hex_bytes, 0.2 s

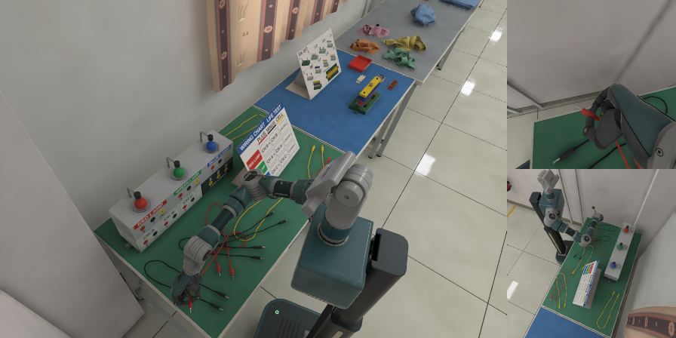R -165 1187 388, 33 88 -33, -92 24 -30, 2, tips 19 34 106, 19 57 107, 7 45 62, -10 43 56, -22 42 51. Base. Camera 1249, 4 76 65, 100 -5 0

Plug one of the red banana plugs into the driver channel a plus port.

8047FB800800800800FFF8008008008008008008008008008008008008008008007D17F2850
